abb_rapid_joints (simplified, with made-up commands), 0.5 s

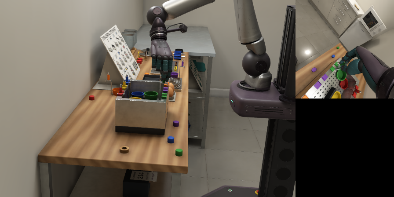R joints -13 21 10 92 37 68 -101, 436 267 209, 3 2 -100, -31 95 1, 1, tips 15 38 124, 24 54 126, 6 54 125, -10 42 56, -22 42 51. Torso joints 584. Base. Camera 375 1628 593, 8 -94 -33, -99 -10 3
MoveAbsJ [-13.0,20.7,9.8,91.6,37.2,67.8,-101.4], v10, fine, tool0;
g_MoveTo 1.3;
Set_thumb [14.6,37.8,124.2];
Set_index [24.3,53.9,125.7];
Set_middle [6.5,54.4,124.8];
Set_ring [-10.4,42.3,56.1];
Set_little [-21.8,41.6,51.1];
Set_torso [583.8];
Set_base [0.0,0.0,0.0];

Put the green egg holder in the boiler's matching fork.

MoveAbsJ [-14.1,23.3,8.6,96.4,39.7,61.9,-106.8], v100, fine, tool0;
g_MoveTo 0.0;
Set_thumb [15.9,48.8,120.5];
Set_index [22.4,47.3,123.1];
Set_middle [6.1,49.7,122.4];
Set_ring [-10.6,42.3,55.9];
Set_little [-21.4,41.5,51.0];
Set_base [0.0,0.1,0.0];
